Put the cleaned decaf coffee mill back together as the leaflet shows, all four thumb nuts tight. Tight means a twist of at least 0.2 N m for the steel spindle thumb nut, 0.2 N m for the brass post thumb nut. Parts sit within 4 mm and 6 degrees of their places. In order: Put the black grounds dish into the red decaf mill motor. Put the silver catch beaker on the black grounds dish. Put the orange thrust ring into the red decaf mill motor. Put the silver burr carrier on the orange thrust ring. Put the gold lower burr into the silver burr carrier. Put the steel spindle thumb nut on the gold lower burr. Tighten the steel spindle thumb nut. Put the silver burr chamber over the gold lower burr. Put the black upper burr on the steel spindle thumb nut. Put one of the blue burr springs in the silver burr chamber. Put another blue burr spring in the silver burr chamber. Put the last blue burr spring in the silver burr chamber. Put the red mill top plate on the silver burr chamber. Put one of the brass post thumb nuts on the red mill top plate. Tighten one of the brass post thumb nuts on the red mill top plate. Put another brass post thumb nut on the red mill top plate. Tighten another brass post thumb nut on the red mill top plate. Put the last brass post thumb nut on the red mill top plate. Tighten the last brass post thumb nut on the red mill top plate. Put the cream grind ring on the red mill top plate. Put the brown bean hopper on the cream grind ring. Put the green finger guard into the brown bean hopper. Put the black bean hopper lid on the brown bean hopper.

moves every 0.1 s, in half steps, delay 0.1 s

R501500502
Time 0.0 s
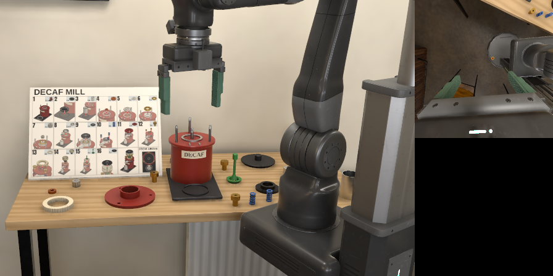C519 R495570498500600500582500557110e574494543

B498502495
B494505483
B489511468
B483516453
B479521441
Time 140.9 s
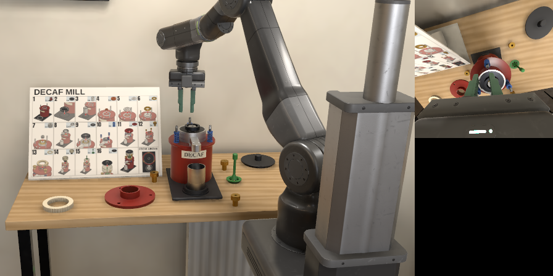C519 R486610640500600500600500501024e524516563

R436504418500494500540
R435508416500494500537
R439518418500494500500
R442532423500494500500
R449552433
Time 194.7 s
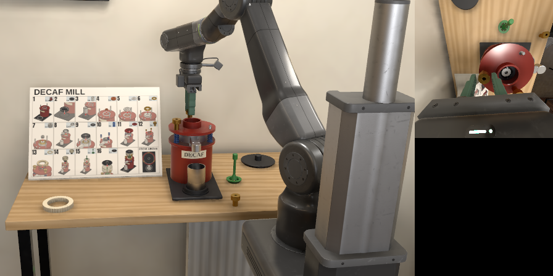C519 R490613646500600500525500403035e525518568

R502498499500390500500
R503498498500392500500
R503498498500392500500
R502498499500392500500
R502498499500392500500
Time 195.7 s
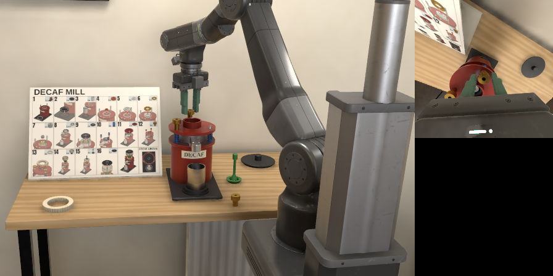C519 R490613646500600500568500573035e525518568

R502500499500392500500
R502498496500392500500
R502498496500392500500
R502498499500392500500
R502498499500392500500
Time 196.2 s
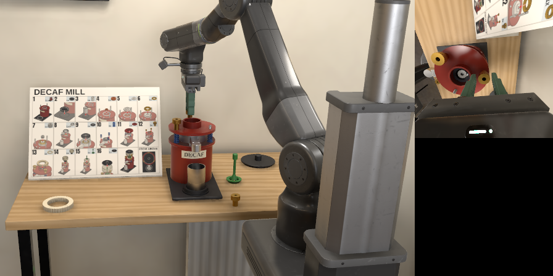C519 R490613646500600500474500596035e525518567

R502498499500390500500
R503498498500390500500
R502498499500392500500
R502498499500392500485
R502498499500392500500
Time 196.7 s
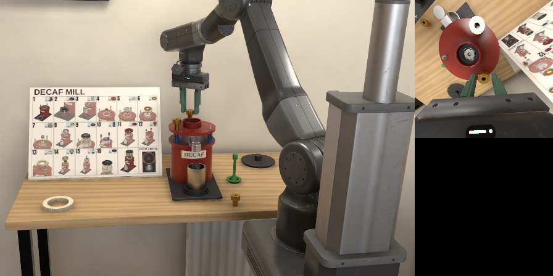C519 R490613646501600500404501528035e525518568

R503498498500398500500
R503498498501432502500
R502498499501470502500
hold
R502498499500500500490
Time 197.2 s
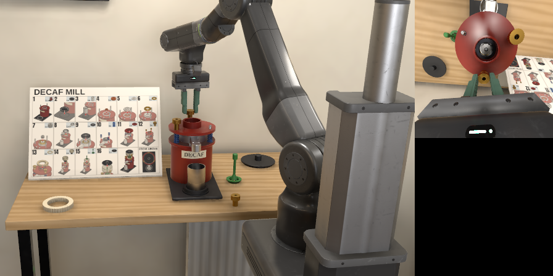C519 R490613646500600501406500467026e525518567

hold
hold
R502498499500546500500
R502500499500590500500
R502500499500608500500
R502500499500610500500
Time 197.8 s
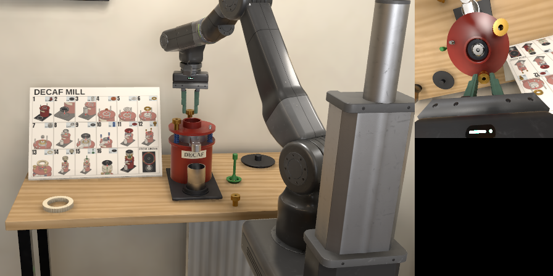C519 R490613646501600500400501509026e525518568

R502500499500610500500
R502500499500610500500
R500498497501610502500
R500500497501610502500
R502500499500610500500
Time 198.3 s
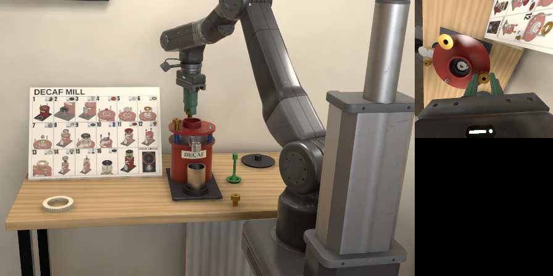C519 R490613646500600500457500590026e525518568

R502500499500610500500
R502500499501610502500
R502500499501610502500
R502500499500610500500
R502500499500610500500
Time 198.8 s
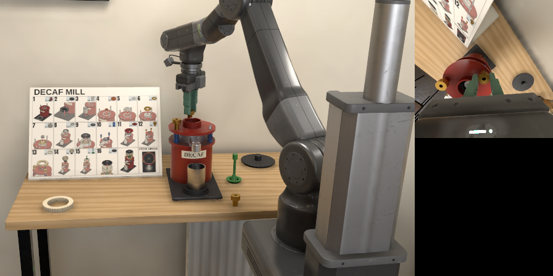C519 R490613646500600500555500583026e525518568

R502500499500610500500
R502500499500610500500
R502500499502610499500
R502498499502610499500
R502498499500610500500
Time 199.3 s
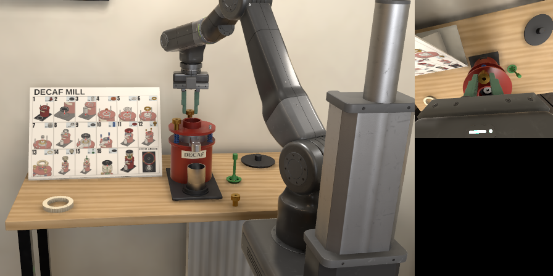C519 R490613646500600500600500496026e525518568

R502498499500610500500
R502498499502610499500
R502498499502610499500
R502498499500608500500
R502500499500608500500
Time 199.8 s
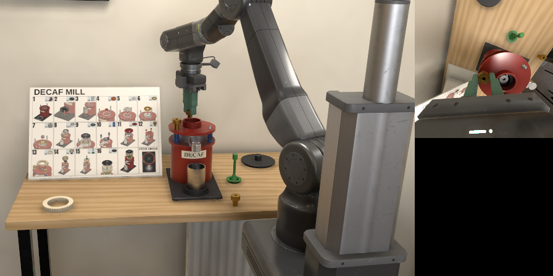C519 R490613646500600500548500412026e525518568

R502500499500610500500
R502500499500610500500
R502498499500610500500
R502498499500602500510
R502498499500562500509
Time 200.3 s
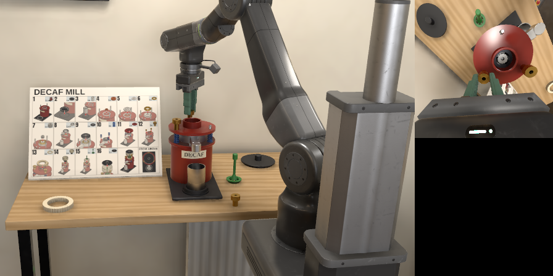C519 R490613646500600500450500413026e525518568

R502498499500512500500
R502498499500454500500
R503500498500412500500
R503498498500394500500
R503498498500392500500
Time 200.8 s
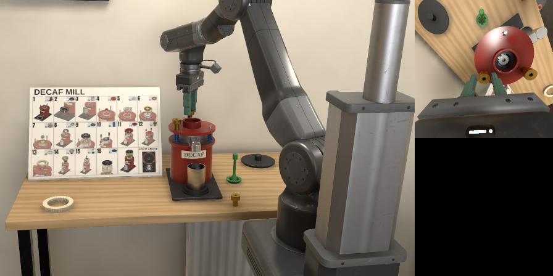C519 R490614646500600500465500406035e525518568

R502498499500392500500
R500498497500392500500
R500498497500390500500
R503498498500390500500
R503498498500392500500
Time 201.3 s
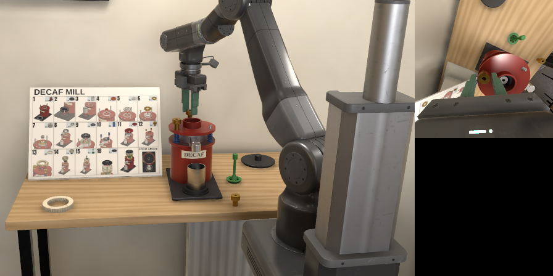C519 R490613646500600500569500428035e525518568

R502498499498392501500
R502498499498392501500
R502500499500392500500
R503498498500392500500
R502498499500392500500
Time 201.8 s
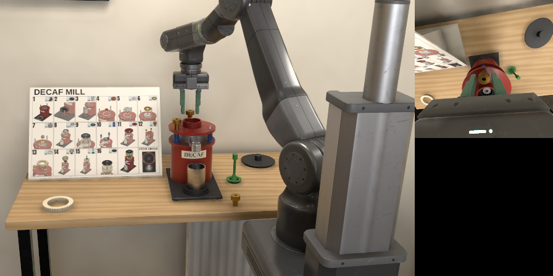C519 R490614646500600500598500521035e525518568

R502498499500390500500
R502500499500390500500
R503498498500392500500
R503498498500392500500
R502498499500392500500
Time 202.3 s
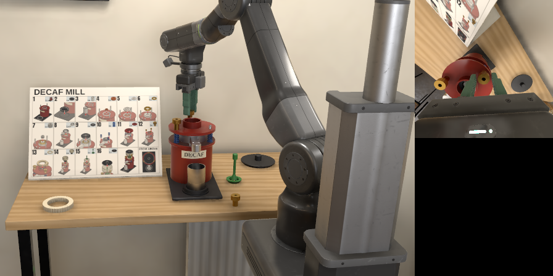C519 R490613646500600500534500594035e525518568

R502498499500392500500
R500498497500392500500
R502498496500392500500
R503498498500390500500
R502498499500390500500
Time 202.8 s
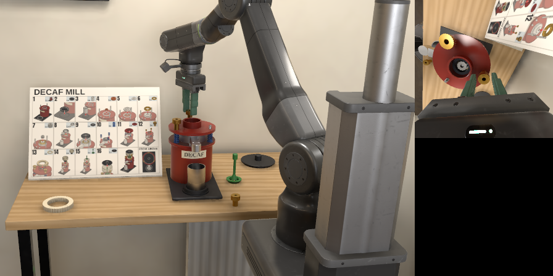C519 R490613646501600500446501584035e525518568

R502498499500392500500
R502498499500392500485
R502498499498392501500
R502498499498398501500
R503500498501432502500
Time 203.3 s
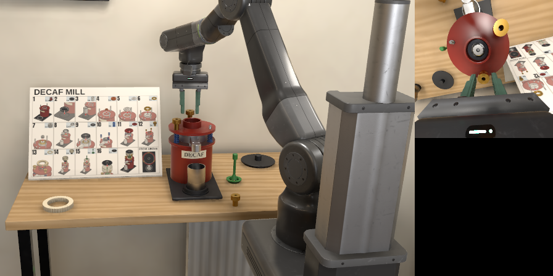C519 R490613646501600500401501488035e524518568

R503498498501470502500
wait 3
R502498499500500500490
hold
hold
R503498498500546500500
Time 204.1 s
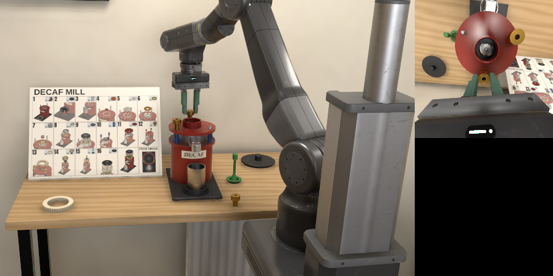C519 R490613646500600500406500466026e525518568

R503498498500592500500
R502498499500608500500
R500498497500610500500
R500498497500610500500
R500498497500610500500
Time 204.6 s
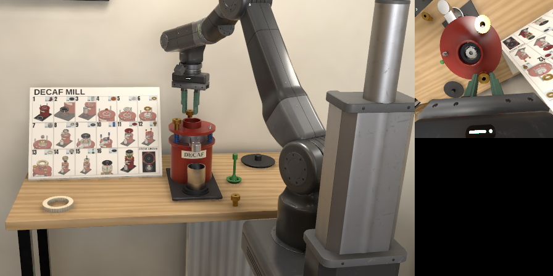C519 R490613646500600500408500539026e525518568

R500498497500610500500
R502498499500610500500
R502498499500610500500
R502498499500610500500
R502498499500610500500
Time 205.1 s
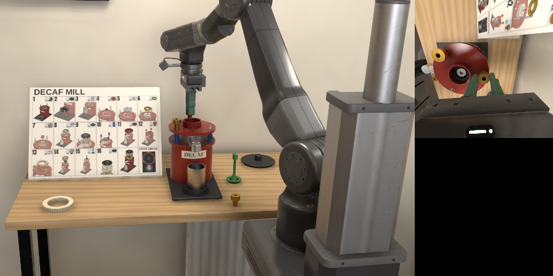C519 R490614646500600500486500599026e525518568

R502498499500610500500
R500498500500610500500
R500498500500610500500
R500498500500610500500
R500498500500610500500
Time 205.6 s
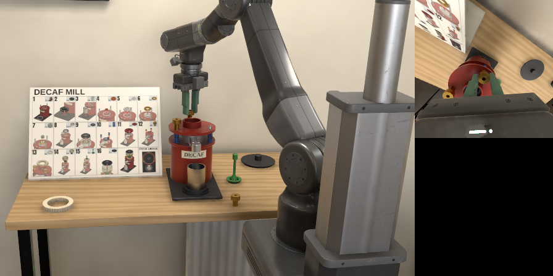C519 R490614646500600499578500563026e525518568

R502498499500610500500
R502498499502610499500
R502498499502610499500
R502498499502610499500
R502498499500610500500
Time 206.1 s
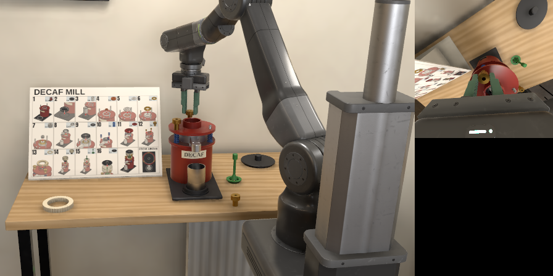C519 R490614646500600500594500465026e525518568

R502498499500610500500
R502498499500610500500
R502498499500610500500
R502498499500610500500
R502498499500610500500
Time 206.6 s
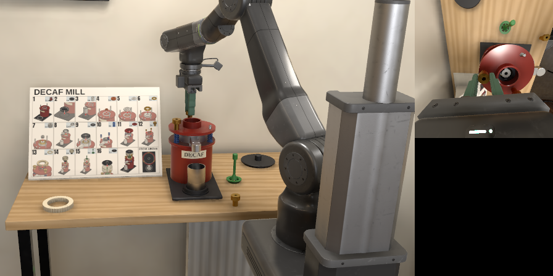C519 R490614646500600500529500404026e525518568

R502498499500610500500
R503498498500602500510
R503498498500562500509
R503498498500510500500
R502498499500454500500
